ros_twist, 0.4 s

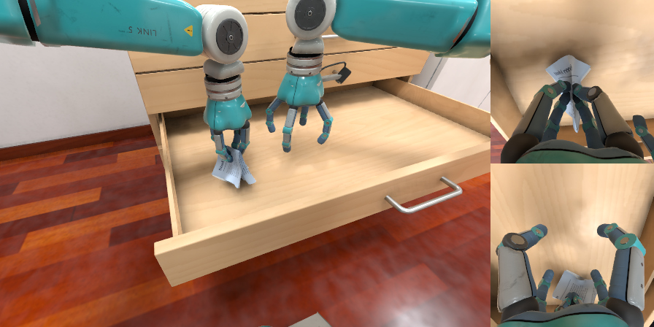R 496 -266 366, 0 -6 -100, -67 74 -4, 92, tips 0 -53 123, 53 0 123, 0 53 123, -53 0 123. L 504 -127 341, -1 -7 -100, 68 -73 5, 3, tips 0 6 124, 10 0 125, 0 -10 124, -7 0 125. Camera 164 -29 607, 72 -27 -64, -34 -94 0

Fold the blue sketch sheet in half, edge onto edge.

right_twist: {linear: {x: 0.000, y: 0.000, z: 0.000}, angular: {x: 0.00, y: 0.00, z: 0.00}}
right_gripper: {position: 0.093}
right_thumb: {thumb_x: 0.000, thumb_y: 0.000, thumb_z: 0.000}
right_index: {index_x: 0.000, index_y: 0.000, index_z: 0.000}
right_middle: {middle_x: 0.000, middle_y: 0.000, middle_z: 0.000}
right_ring: {ring_x: 0.000, ring_y: 0.000, ring_z: 0.000}
left_twist: {linear: {x: -0.001, y: 0.001, z: 0.006}, angular: {x: 0.00, y: 0.00, z: 0.00}}
left_gripper: {position: 0.000}
left_thumb: {thumb_x: 0.000, thumb_y: 0.000, thumb_z: 0.000}
left_index: {index_x: 0.000, index_y: 0.000, index_z: 0.000}
left_middle: {middle_x: 0.000, middle_y: 0.000, middle_z: 0.000}
left_ring: {ring_x: 0.000, ring_y: 0.000, ring_z: 0.000}
